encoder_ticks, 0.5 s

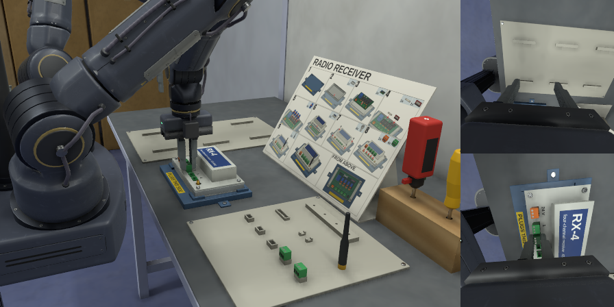R joints -10 54 37 112 -60 56 -2, 339 34 48, 0 0 -100, 100 0 0, 13. L joints 17 12 6 108 -25 58 -89, 392 326 165, 0 0 -100, 100 -1 0, 72. Torso joints 522. Base. Camera 83 -869 443, 35 86 -37, 93 -37 0
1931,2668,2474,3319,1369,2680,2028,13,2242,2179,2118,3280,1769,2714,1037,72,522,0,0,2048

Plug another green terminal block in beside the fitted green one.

1930,2665,2473,3322,1371,2679,2028,28,2242,2176,2118,3281,1770,2715,1036,72,521,0,0,2048
